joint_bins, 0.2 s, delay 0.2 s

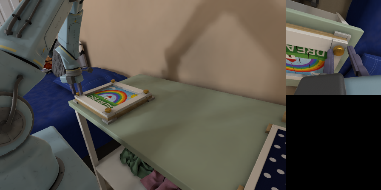R joints -21 45 42 111 -59 48 -129, 364 370 53, 1 0 -100, -45 89 0, 31. Torso joints 473. Base. Camera 106 -381 341, 60 67 -42, 71 -70 -10

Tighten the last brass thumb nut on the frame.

124 126 124 129 133 125 151 0 128 128 128 128
